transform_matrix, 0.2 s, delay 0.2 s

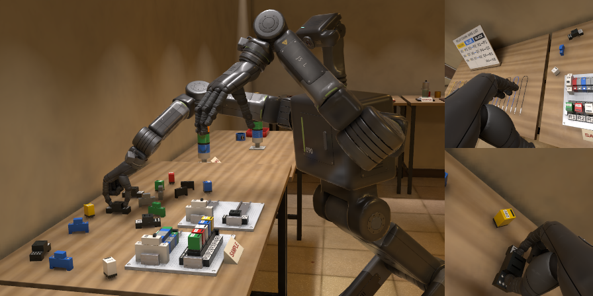R 626 -310 32, 0 0 -100, 83 -56 0, 20, tips 16 21 124, 15 69 126, 7 43 74, -10 40 66, -21 39 60. L 486 232 338, 0 0 -100, -100 0 0, 96, tips 15 12 123, 21 -106 124, 4 -106 125, -13 -107 122, -28 -104 102. Base. Camera 901 1178 502, -39 -90 -20, -92 40 -3
right matrix: 0.559 0.829 -0.002 0.626 0.829 -0.559 -0.003 -0.310 -0.004 -0.001 -1.000 0.032; gripper: 0.020; thumb: 0.016 0.021 0.124; index: 0.015 0.069 0.126; middle: 0.007 0.043 0.074; ring: -0.010 0.040 0.066; little: -0.021 0.039 0.060
left matrix: 0.001 -1.000 -0.001 0.486 -1.000 -0.001 -0.002 0.232 0.002 0.001 -1.000 0.338; gripper: 0.096; thumb: 0.015 0.012 0.123; index: 0.021 -0.106 0.124; middle: 0.004 -0.106 0.125; ring: -0.013 -0.107 0.122; little: -0.028 -0.104 0.102
base: 0.000 0.000 0.000

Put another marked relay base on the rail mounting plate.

right matrix: 0.560 0.829 -0.003 0.625 0.829 -0.560 -0.002 -0.310 -0.004 -0.001 -1.000 0.032; gripper: 0.003; thumb: 0.015 0.026 0.124; index: 0.015 0.062 0.126; little: -0.022 0.039 0.060
left matrix: 0.001 -1.000 0.000 0.486 -1.000 -0.001 -0.003 0.232 0.003 0.000 -1.000 0.338
